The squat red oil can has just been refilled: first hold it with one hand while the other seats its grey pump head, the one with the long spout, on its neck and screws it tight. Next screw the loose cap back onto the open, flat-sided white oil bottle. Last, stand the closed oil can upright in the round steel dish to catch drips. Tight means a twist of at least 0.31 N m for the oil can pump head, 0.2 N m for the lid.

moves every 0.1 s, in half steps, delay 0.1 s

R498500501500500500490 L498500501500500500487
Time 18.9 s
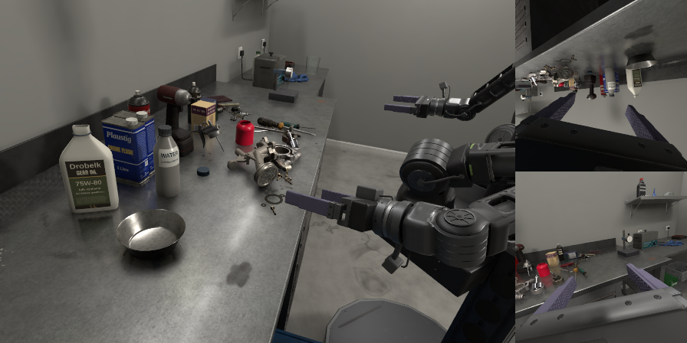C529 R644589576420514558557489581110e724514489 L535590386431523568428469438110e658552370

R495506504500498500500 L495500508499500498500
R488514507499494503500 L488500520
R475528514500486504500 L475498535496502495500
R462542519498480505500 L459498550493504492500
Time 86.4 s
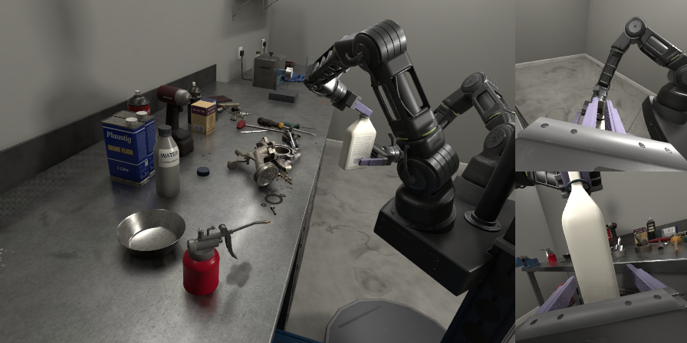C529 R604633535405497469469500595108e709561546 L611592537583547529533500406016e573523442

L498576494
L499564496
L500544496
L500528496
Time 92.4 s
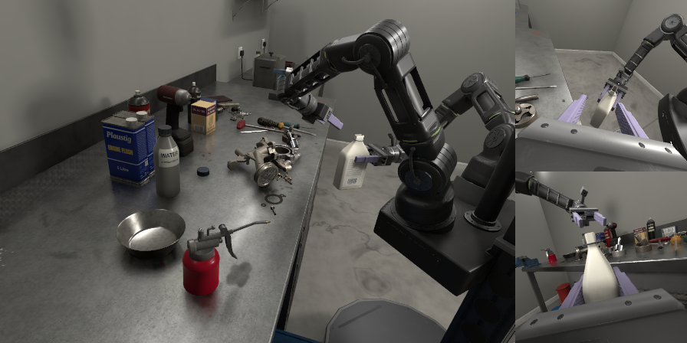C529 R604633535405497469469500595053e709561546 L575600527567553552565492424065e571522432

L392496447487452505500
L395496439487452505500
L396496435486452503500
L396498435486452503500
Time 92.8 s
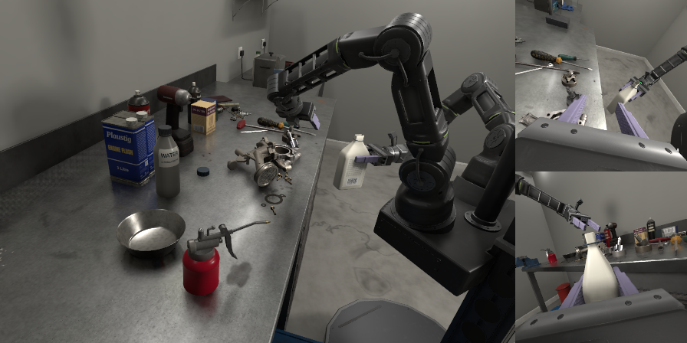C529 R604633535405497469469500595053e709561546 L551599515543561567588488454065e578518421

L396498435484452504500
L395498438484452504500
L392498441487452505500
L388498442487450505500
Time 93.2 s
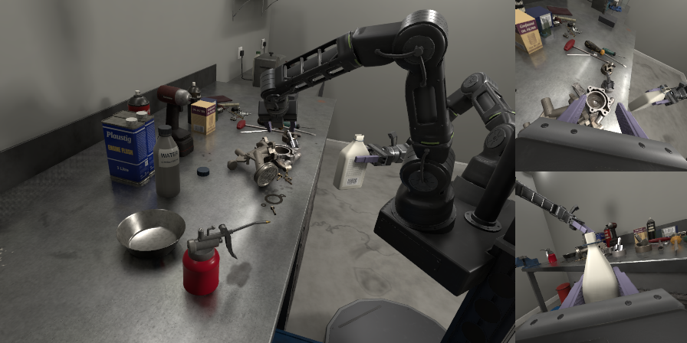C529 R604633535405497469469500595053e709561546 L527599501515569571599487491065e583516415

L388500442485450506500
L388502442485452506500
L390510443486452503500
L392518443486452503500
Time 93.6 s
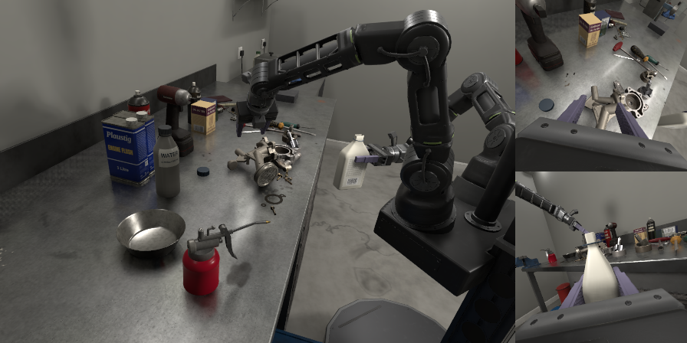C529 R604633535405497469469500595053e709561546 L502599488488576563595491529065e583516414

L402530445487456505500
L415548451489460504500
L431558460491468504500
L451558472493478503500
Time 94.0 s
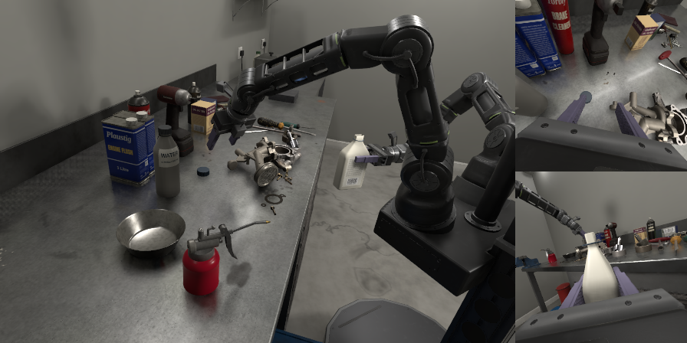C529 R604633535405497469469500595053e709561546 L481608477468581549581497558065e577519417

L472546483494486502500
L488530490497492503500
L496514495
L502506499
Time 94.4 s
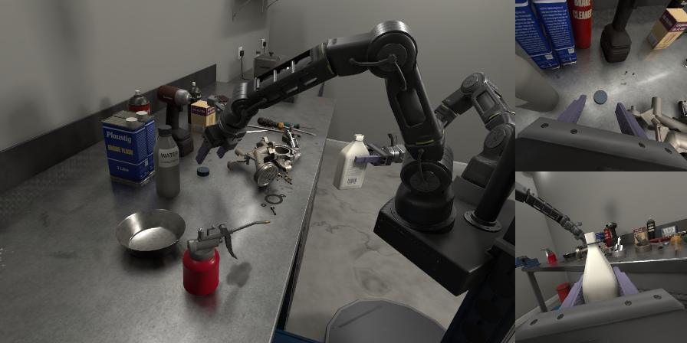C529 R604633535405497469469500595053e709561546 L475617474462582543575500566065e572522420

L503500501500500500500
hold
hold
hold
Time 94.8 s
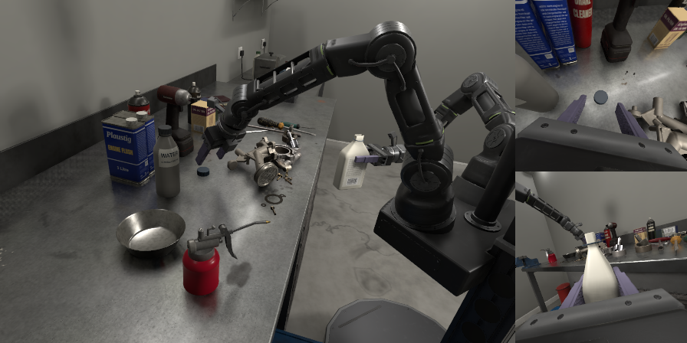C529 R604633535405497469469500595053e709561546 L474617474462582543575500566065e571522420

L500504500500500500491
L498510505
L493518509
L491524514
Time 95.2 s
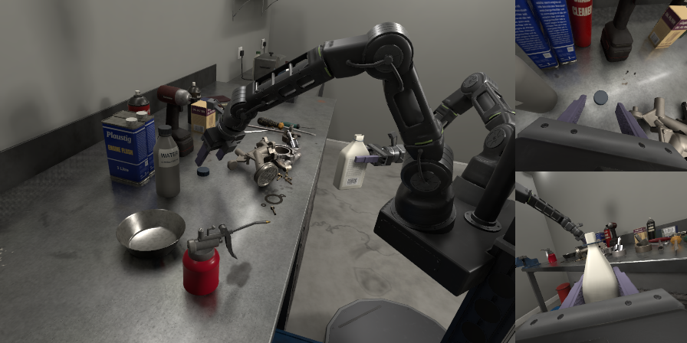C529 R604633535405497469469500595053e709561546 L474619475462582543575500566065e570523421

L487532518
L486536518
L486534518
L489528515
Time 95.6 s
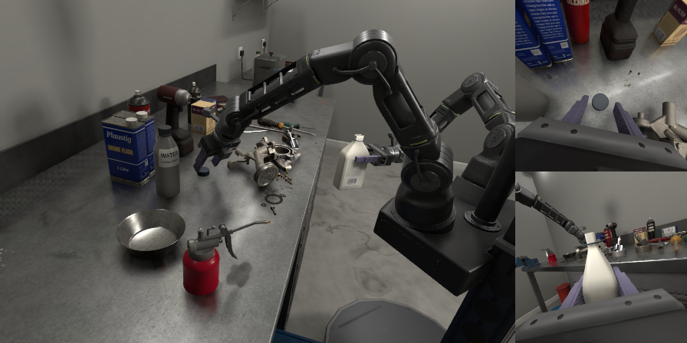C529 R604633535405497469469500595053e709561546 L470627479462582543575500566056e565526424

L493520509
L496510506
hold
L503500501
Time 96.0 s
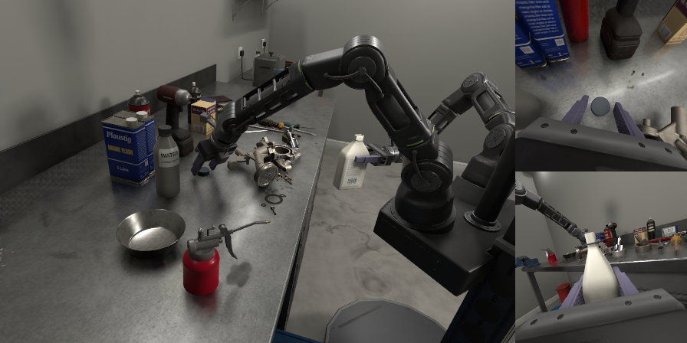C529 R604633535405497469469500595053e709561546 L468631481462582543575500566056e561530426

L502498499500500500460
L502498499500500500460
L502498499500500500460
hold
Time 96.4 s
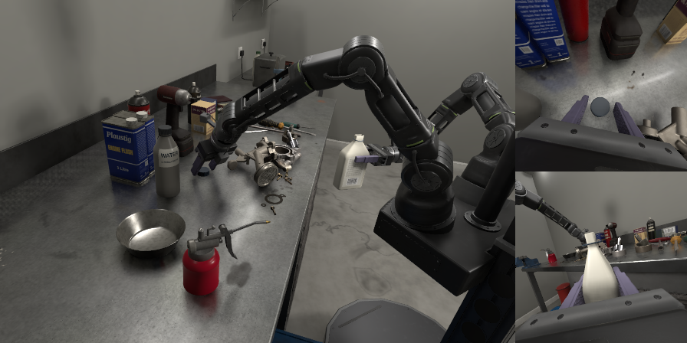C529 R604633535405497469469500595053e709561546 L468631481462582543575500566056e561530427

hold
L502496499500500500460
L502496499500500500461
hold
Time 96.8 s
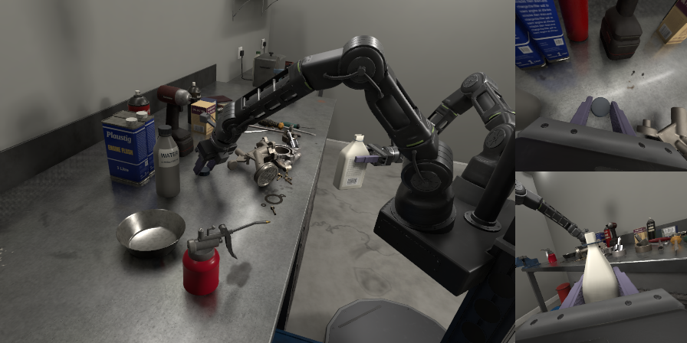C529 R604633535405497469469500595053e709561546 L468631482462582543575500566038e561530427

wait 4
L504490499
L504480499
L509464501500502500500
L517446504500504500500
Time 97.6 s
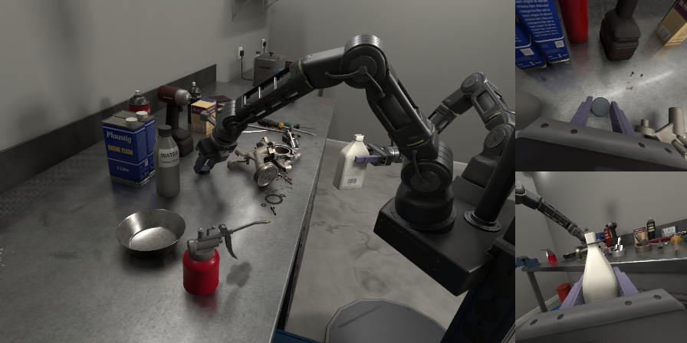C529 R604633535405497469469500595053e709561546 L469629482462582543575500566038e562529427

L532426511500506500500
L545414517500510500500
L555408522500514500500
L568412527500518500500
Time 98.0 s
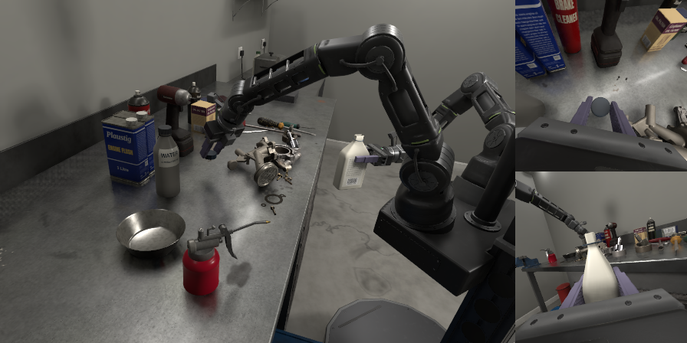C529 R604633535405497469469500595053e709561546 L475615484464582545578500562038e570523424

L581426533500520500500
L592444538501522497500
L599464541501526497500
L607478545500528500500
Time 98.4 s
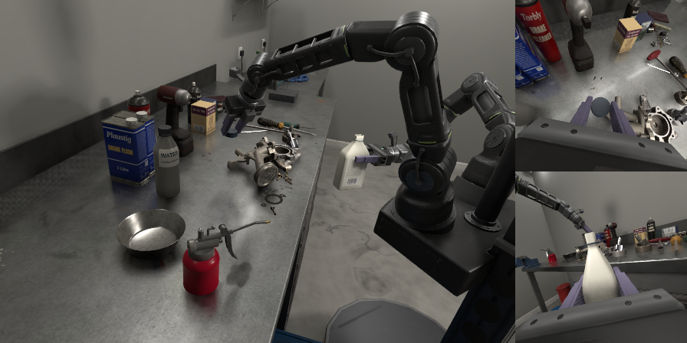C529 R604633535405497469469500595053e709561546 L492599491471582550587500550038e581517417

L613490544500528500500
L615496544499528498500
L613500544499528498500
L612500547502530499500
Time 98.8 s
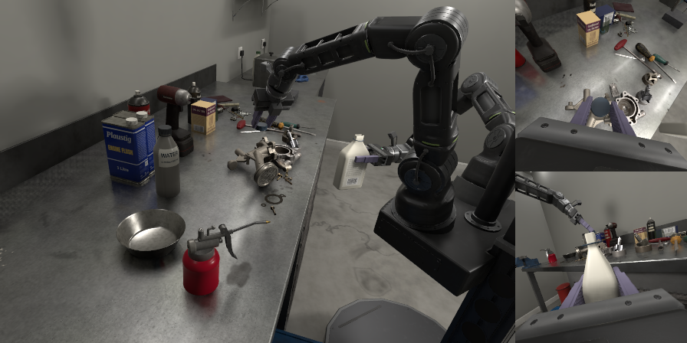C529 R604633535405497469469500595053e709561546 L516596501482582554595501531038e589514411

L611500550502530499500
L608500553499528498500
L605498556499528498500
L606498558500528500500
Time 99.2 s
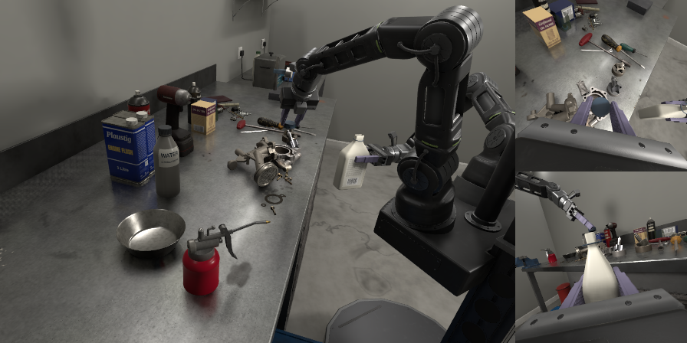C529 R604633535405497469469500595053e709561546 L540596512494582557600500510038e592514409

L606500558502528499500
L605500556502528499500
L607498551502528499500
L612498545500528500500
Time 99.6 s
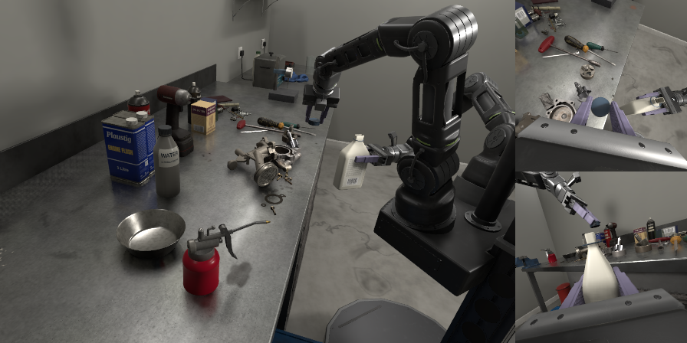C529 R604633535405497469469500595053e709561546 L563597526507582557599500488038e591513413

L613498538500526500500
L615500531502526499500
L612502524502526499500
L603504518502524499500
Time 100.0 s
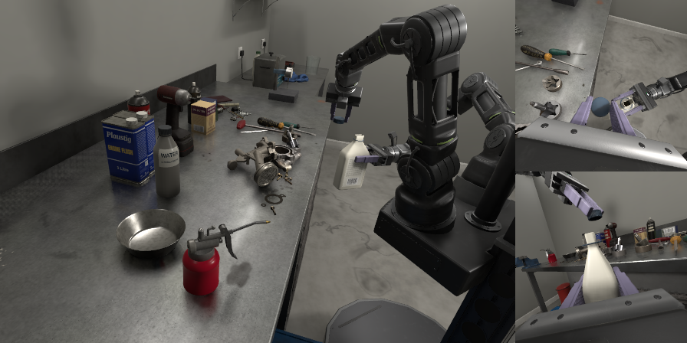C529 R604633535405497469469500595053e709561546 L589597535518582554595501468038e589513418

L585514510500520500500
L562524504500516500500
L537530501501510497500
L517532500
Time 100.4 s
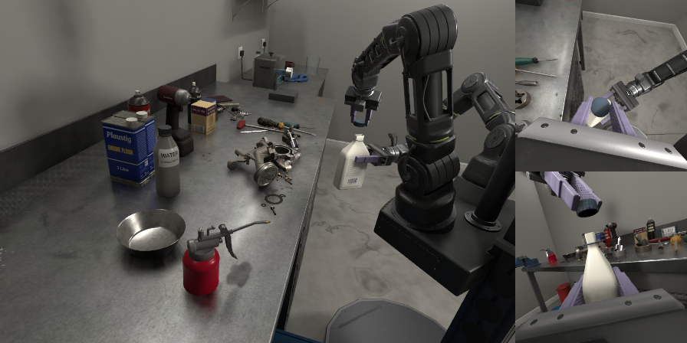C529 R604633535405497469469500595053e709561546 L607600538526582551589501454038e588513424

L504528499
L501520497
L499510498
hold
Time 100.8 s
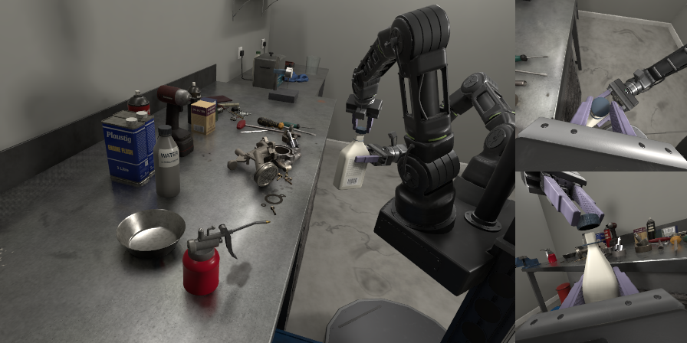C529 R604633535405497469469500595053e709561546 L610607538528582551588500452038e587514427

hold
hold
hold
L498502494502500493500
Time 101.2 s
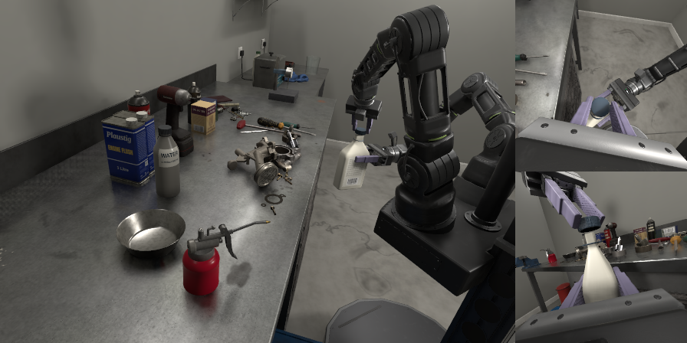C529 R604633535405497469469500595053e709561546 L609607538528582551588500452038e587514427

L493504492504500488500
L492506495505500485500
L497506497506500487500
hold
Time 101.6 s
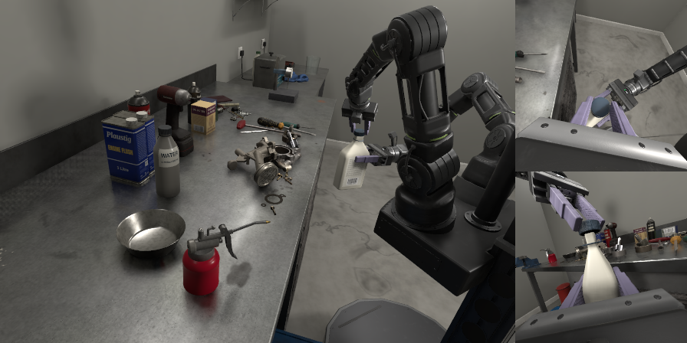C529 R604633535405497469469500595053e709561546 L608608537534578553588494452038e585515427

L504502499
L506500498
L506500500
L506500500498500505500
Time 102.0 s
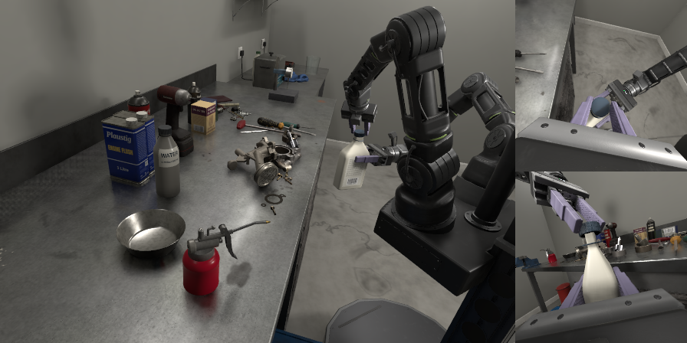C529 R604633535405497469469500595053e709561546 L609609538536576554588493452038e585515427

L504502499496500512500
L504502499495502515500
L501502497495500515500
L499504498
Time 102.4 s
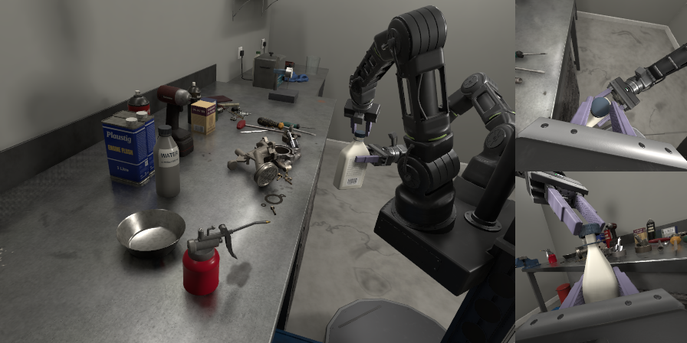C529 R604633535405497469469500595053e709562546 L609610538529581551588499452038e586514428

L497504499
hold
hold
hold
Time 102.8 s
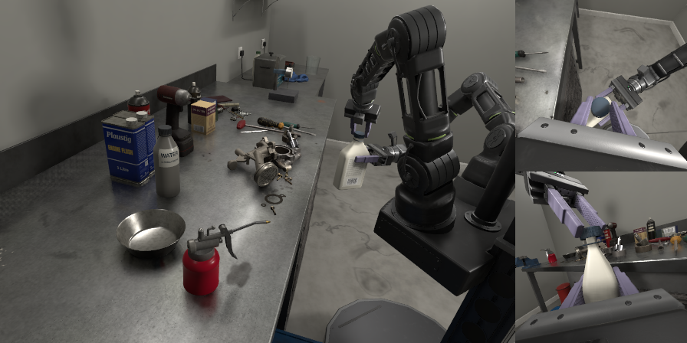C529 R604633535405497469469500595053e709561546 L609611538527582551588501452038e586514429

L501500497
hold
L501502497
L501504497500500500520
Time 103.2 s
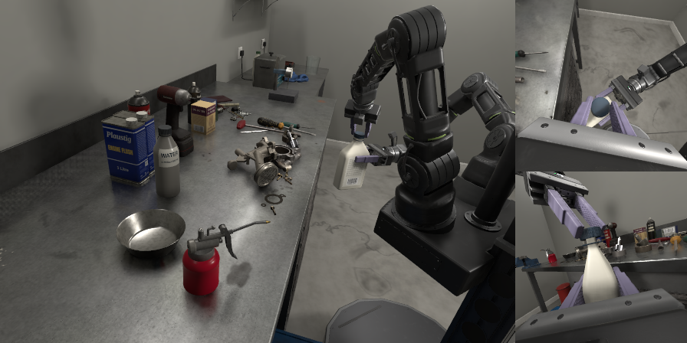C529 R604633535405497469469500595053e709561546 L609611538527582551588501452038e586514429

L499506498
L499504498
hold
hold
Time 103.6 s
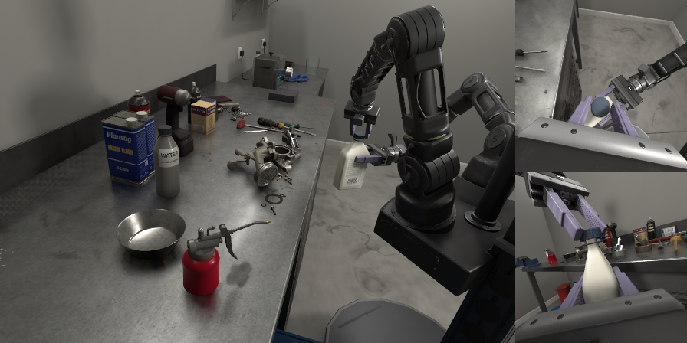C529 R604633535405497469469500595053e709561546 L609612538527582550588500452048e586515429

L499498498496490501500
L499498498491480504500
L499498496482466505500
L498500494476450505500
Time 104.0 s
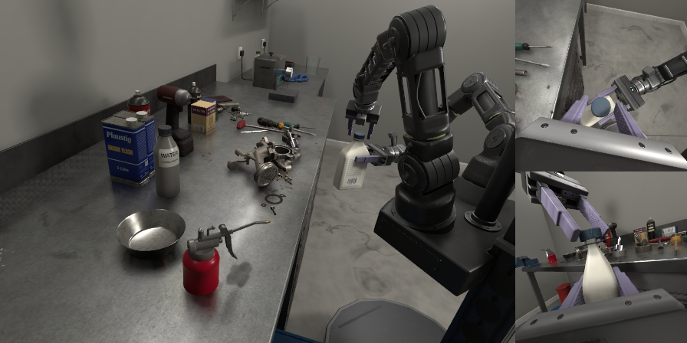C529 R604633535405497469469500595053e709561546 L609612538521585549592499462058e587514430

L496500495472436504500
L494502496467426502500
L495502493464420497500e531502570
L499502492465418492500e530508572
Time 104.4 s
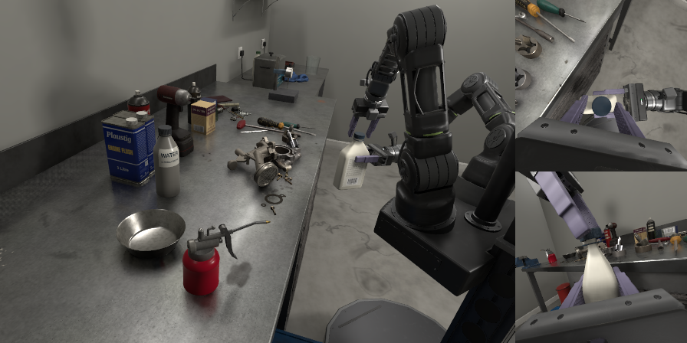C529 R604633535405497469469500595053e709561546 L608613537498595532599498511058e591514438

L502502493468418489500
L502502493471418485500
L502500493479416484500
L502500493487414488500
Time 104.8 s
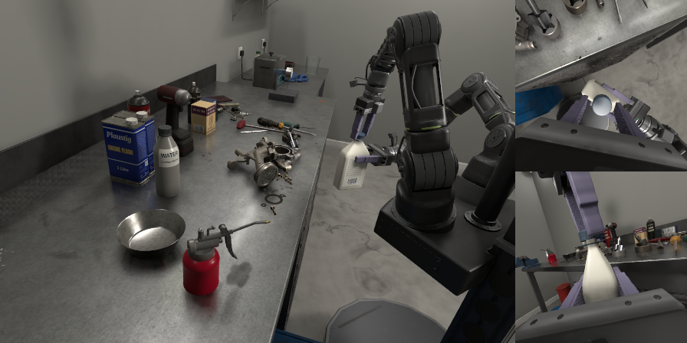C529 R604633535405497469469500595053e709561546 L608613536496600506573499568058e596516452

L502500495495414493500
L501500497499412496500
L499498498499410498500
L499498498502412499500
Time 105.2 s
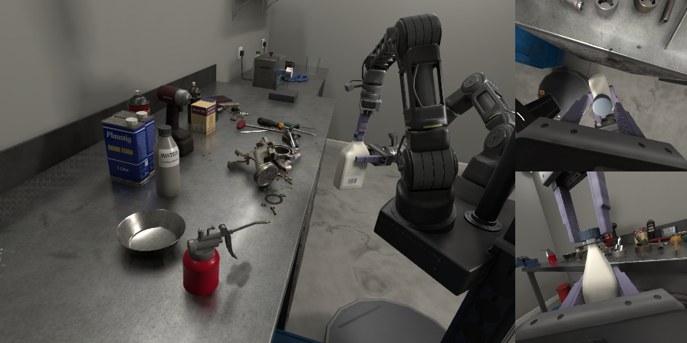C529 R604633535405497469469500595053e709561546 L608613536500600500514500599058e599517456

L499498498503420501500
L499498498500430500500
L499500498500448500500
L501500497500466500460
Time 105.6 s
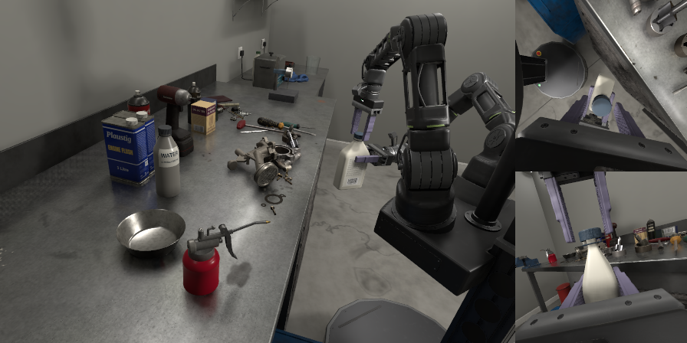C529 R604633535405497469469500595053e709561546 L608613536500600500458500591058e602517456

L501498497500484500460
L499498498500494500460
hold
L499498496502500499460
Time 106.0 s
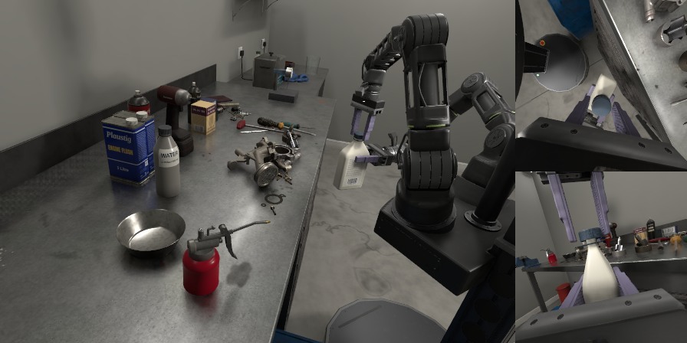C529 R604633535405497469469500595053e709561546 L608613536500600500447500585044e602517456

L500498496502502499460
hold
hold
L501500497500522500500
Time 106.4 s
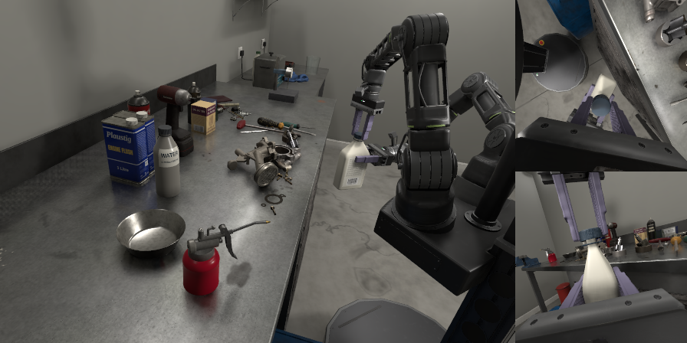C529 R604633535405497469469499595053e709561546 L608613536500600501448499585038e602516456

L501500497500548500500
L500500496500574500500
L500500496500592500500
L500500496500600500500
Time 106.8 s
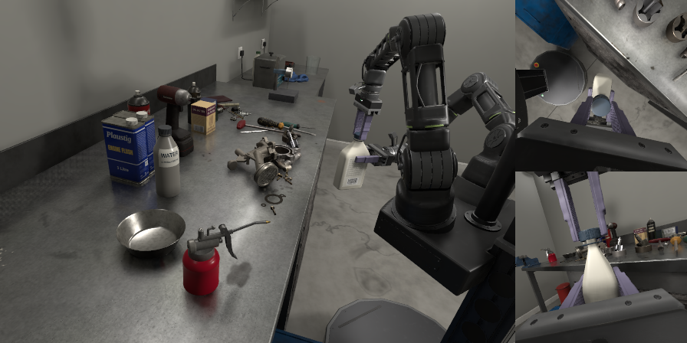C529 R604633535405497469469499595053e709561546 L608614536499600501488499599038e601517456

L500500496498602501500
L500500496498604501500
L500500496497604499500
L500500494498604501500
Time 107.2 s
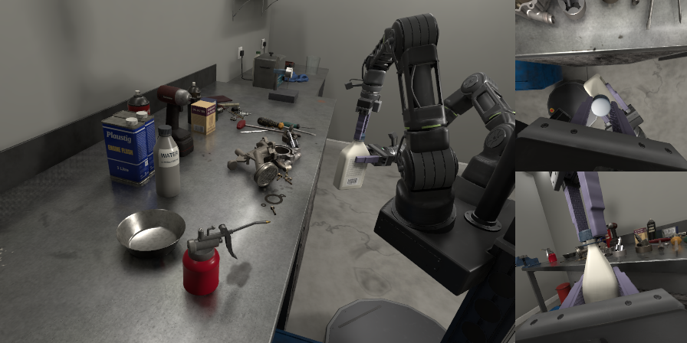C529 R604633535405497469469499595053e709561546 L608614536499600501562500579038e597518456

L500500494500604500500
L500500494498604501500
L500500494498602501500
L500500494498604501500
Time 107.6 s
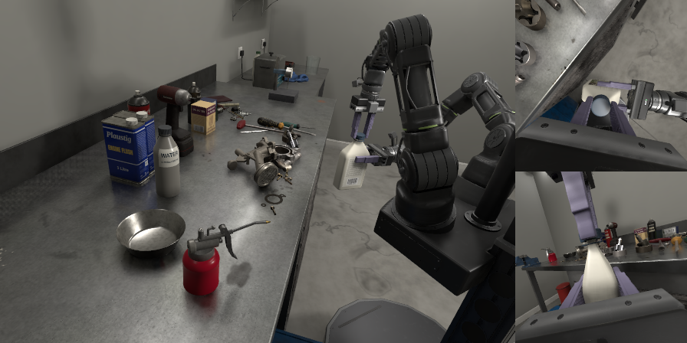C529 R604633534405497469469499595053e709561546 L608614536499600501599500512038e594519456

L498500494498604501500
L498500494498604501500
L498500494498602501500
L498500494498604501500
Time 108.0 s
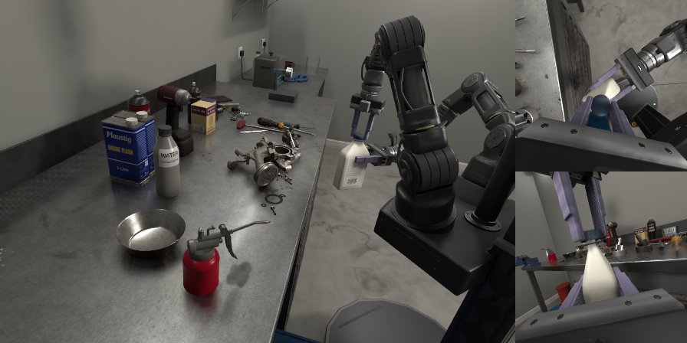C529 R604633535405498469469499595053e709561546 L608614536500600501578501438038e590520456

L498500494498604501500
L498500494499604503500
L498500494501602502500
L499500496500602500500
